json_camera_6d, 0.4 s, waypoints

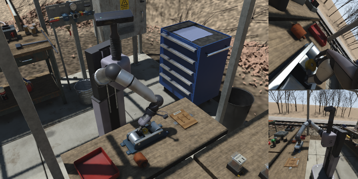R 60 244 1263, 5 80 59, -86 34 -38, 19, tips 14 16 91, 14 59 91, 5 38 52, -8 36 47. Base. Camera 1870, -4 -81 -59
{"arm": {"position": [0.060, 0.244, 1.263], "rotation": [0.506, 0.490, -0.710, -0.861, 0.336, -0.383], "gripper": 0.019, "thumb": [0.014, 0.016, 0.091], "index": [0.014, 0.059, 0.091], "middle": [0.005, 0.038, 0.052], "ring": [-0.008, 0.036, 0.047]}, "base": [0.000, 0.000, 0.000]}

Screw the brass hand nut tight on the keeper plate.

{"arm": {"position": [0.062, 0.245, 1.263], "rotation": [-0.307, 0.574, -0.759, -0.951, -0.143, 0.276], "gripper": 0.004, "thumb": [0.014, 0.024, 0.089], "index": [0.015, 0.050, 0.089], "middle": [0.005, 0.038, 0.052], "ring": [-0.008, 0.036, 0.047]}, "base": [0.000, 0.000, 0.000]}
